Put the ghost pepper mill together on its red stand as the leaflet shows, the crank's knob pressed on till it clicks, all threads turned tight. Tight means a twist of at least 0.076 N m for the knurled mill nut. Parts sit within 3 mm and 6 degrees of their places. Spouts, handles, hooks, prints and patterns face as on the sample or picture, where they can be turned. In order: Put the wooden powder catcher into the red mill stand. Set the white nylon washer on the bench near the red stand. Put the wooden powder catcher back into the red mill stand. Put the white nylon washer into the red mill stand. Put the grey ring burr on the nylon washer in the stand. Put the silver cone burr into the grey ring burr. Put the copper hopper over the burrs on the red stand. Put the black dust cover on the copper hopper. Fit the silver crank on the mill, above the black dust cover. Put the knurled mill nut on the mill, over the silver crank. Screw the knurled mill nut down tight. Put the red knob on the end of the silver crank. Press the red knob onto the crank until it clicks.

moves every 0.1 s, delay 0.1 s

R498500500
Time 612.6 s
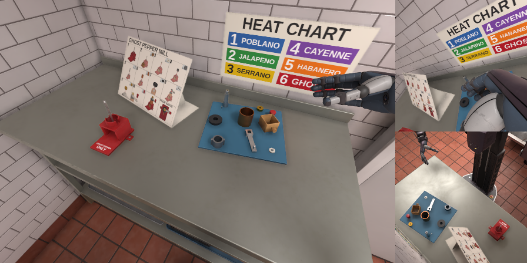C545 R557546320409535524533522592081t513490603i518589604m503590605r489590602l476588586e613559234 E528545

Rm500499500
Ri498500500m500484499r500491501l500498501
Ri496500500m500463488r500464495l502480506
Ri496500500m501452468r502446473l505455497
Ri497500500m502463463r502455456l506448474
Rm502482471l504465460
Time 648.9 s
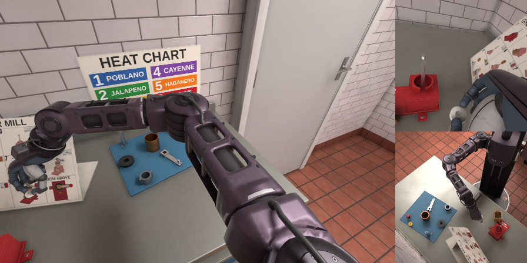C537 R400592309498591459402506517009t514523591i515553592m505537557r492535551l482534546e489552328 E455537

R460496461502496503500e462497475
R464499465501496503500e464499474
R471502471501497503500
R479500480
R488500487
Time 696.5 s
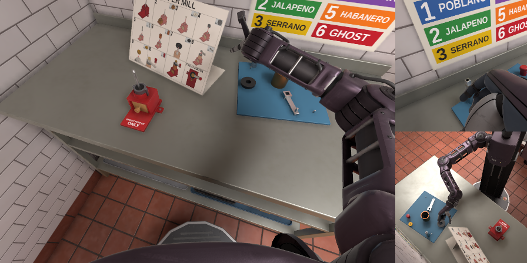C557 R540592394459563565588508548035t512507605i512572606m505537562r492534555l482533550e580568303 E498557

R539518524505518497500e484506507
R534516519504515497500
R528513514503511497500
R518510508502507498500
R509506503502504499500
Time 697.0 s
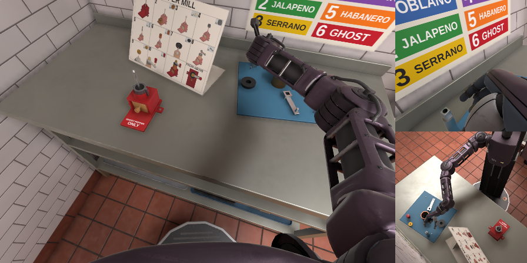C557 R561601406482560578598501521035t512507605i512572606m505537562r492534555l482533550e573571306 E498557

R504502500501502499500
hold
hold
hold
hold
R498503502t500503500i500495500
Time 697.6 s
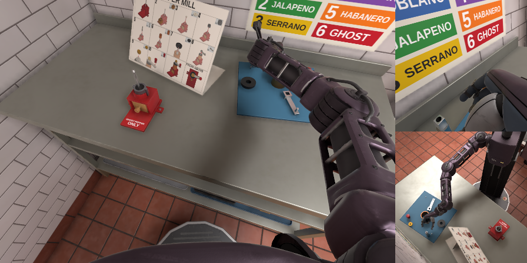C557 R564603407486559580598500518035t512507605i512572606m505537562r492534555l482533550e572572306 E498557

R496507506t500509500i500489500
R495513511t500510500i500489500
R495518514500499500500t500510500i500495500
R495519511t500503500i500496500
R496516507t500500499i500497499
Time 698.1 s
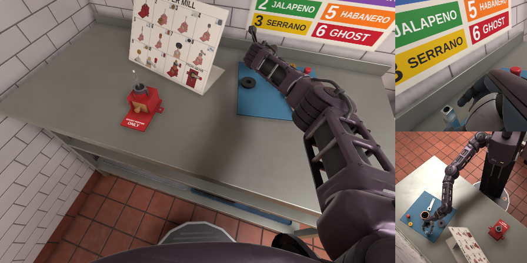C557 R562609413485559579598500519019t513517605i512562606m505537562r492534555l482533550e564573309 E498557

R498511504t500505499i501492499r500500499l500500499
R499506501t500502500i500499500r500500501l501500500
Rr500500501
Rr500500501
hold
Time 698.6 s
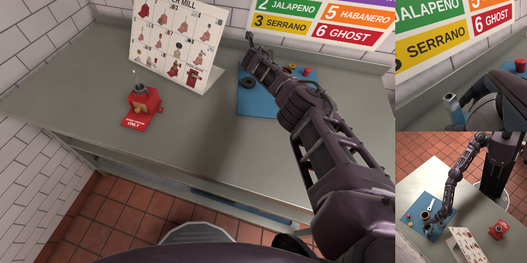C557 R561614414485559579598500519016t513519605i513559606m505537562r492534556l483533550e557575310 E498557

hold
Rt500507500i500494500
hold
R499499499i500494500
Rt500506500i501494500
Rt500506500i501494500
Rt500503499i500496499r500500499
